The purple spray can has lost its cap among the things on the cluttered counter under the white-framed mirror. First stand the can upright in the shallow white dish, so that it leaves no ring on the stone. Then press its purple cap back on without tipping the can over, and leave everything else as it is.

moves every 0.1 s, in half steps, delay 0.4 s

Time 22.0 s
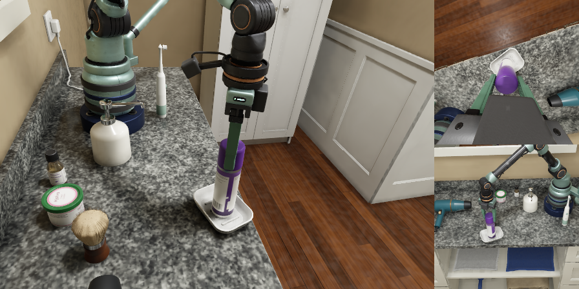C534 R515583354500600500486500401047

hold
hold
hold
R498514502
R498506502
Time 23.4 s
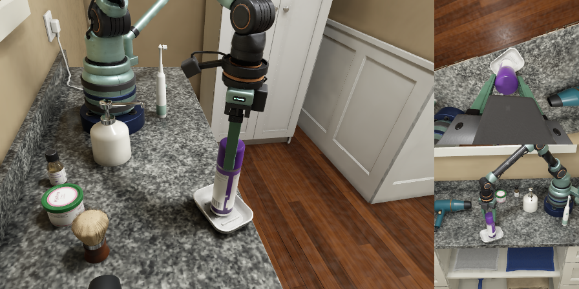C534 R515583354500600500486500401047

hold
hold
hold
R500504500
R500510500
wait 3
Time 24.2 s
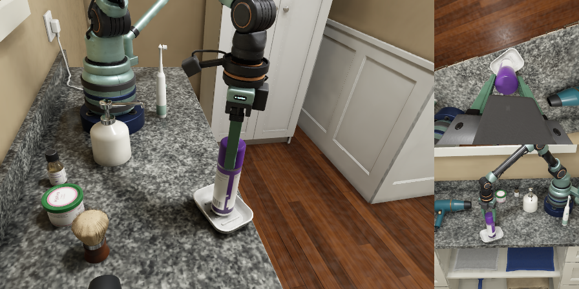C534 R515582354500600500486500401047

hold
hold
R498502500
hold
hold
R500502500500500500525
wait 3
R500492500
R500474502
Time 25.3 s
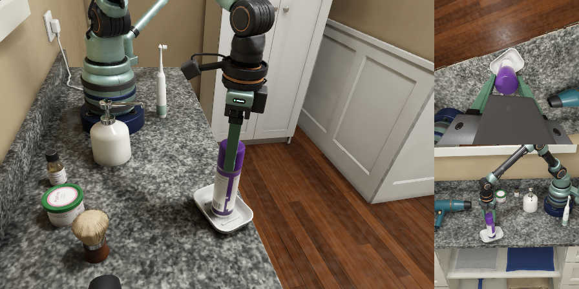C534 R515583354500600500486500401047

R500454500
R500436500
R495428505
R490426510
R485432517
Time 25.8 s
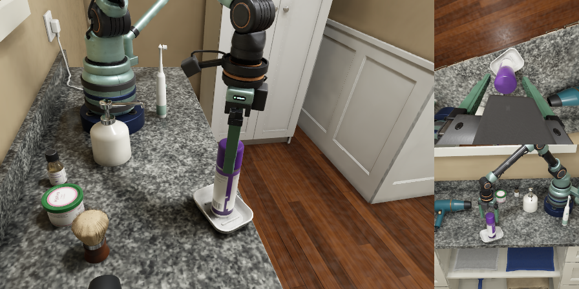C534 R515581354500600500486500401072

R480448522
R481470520
hold
hold
hold
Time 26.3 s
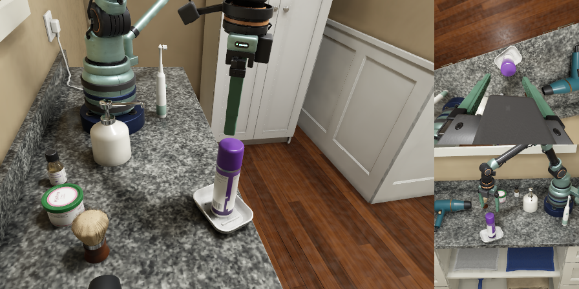C534 R513562356500600500486500401072

R500500500
hold
hold
hold
hold
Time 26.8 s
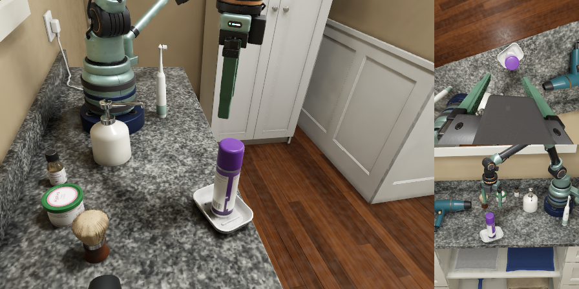C534 R511559359500600500486500401072

hold
hold
hold
hold
hold
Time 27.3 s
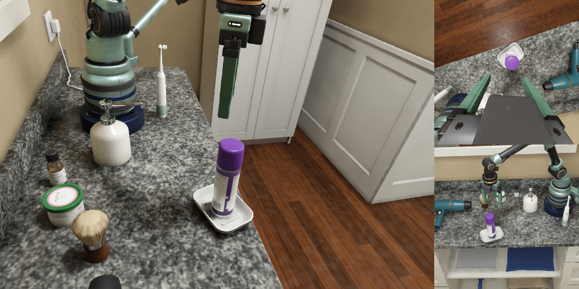C534 R511559359500600500486500401072

done
